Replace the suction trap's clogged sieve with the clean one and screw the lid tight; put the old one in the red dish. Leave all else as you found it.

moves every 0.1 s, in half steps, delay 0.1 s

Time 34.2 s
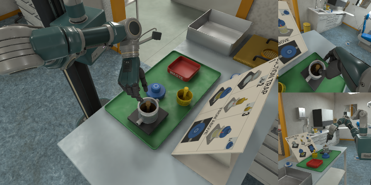C550 R502624353534593488467500405020t515523625i515571625m506543574r490540566l478539560e430560336

R513532498t500503500i500497500e520506499
R514542497t500506499i500496499r500500499l501500499e524508499
R513538498t500504500i500498500
R509532500t500507500i500494500
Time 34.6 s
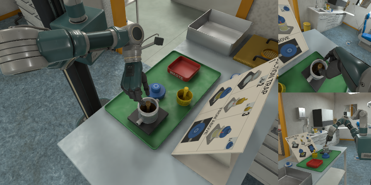C550 R504630352534593488467500405017t515525625i515570625m506543574r490540566l479539560e433561336

R506522499t500506500i501490500
R503512501t500504499i500496499m500500499
Rt500501500i500499500m500501500l500500501
Rt500501500i500499500
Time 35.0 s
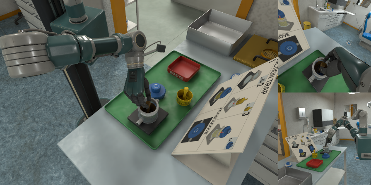C550 R505635351534593488467500405007t515531624i516562625m506543574r490540566l479539559e436563335

Rt500505499i500493499m500500499r500500499l500500499
Rt500508498i501490498m500500497r500500497l500500497
hold
Rt501508498m500500497r500500497l501500497
